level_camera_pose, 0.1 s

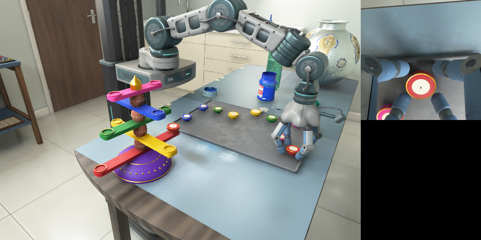R 354 429 658, 1 100 0, -100 1 -7, 52, tips 0 -35 157, 35 0 157, 0 36 157, -35 0 157. Base. Camera 458, 0 45 89, 100 1 0
R589607415501600500400501493052t500500500i500500500m500500500r500500500 B500500500

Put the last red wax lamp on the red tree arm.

R588607415501600499400501493050t500502500i498500500m500498500r503500500
